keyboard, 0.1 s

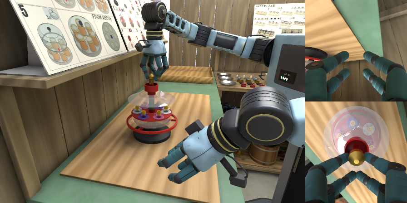R 7 167 712, 0 100 1, -74 0 67, 22, tips 18 -18 131, 19 20 131, -19 6 127, -19 -6 127. L 43 281 339, -54 74 40, -60 0 -80, 24, tips 18 20 131, 19 -20 131, -19 -20 131, -19 21 131. Base. Camera 427, 0 36 93, 100 1 0

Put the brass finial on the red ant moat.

R> d1 s4 e12 x15 L> x1
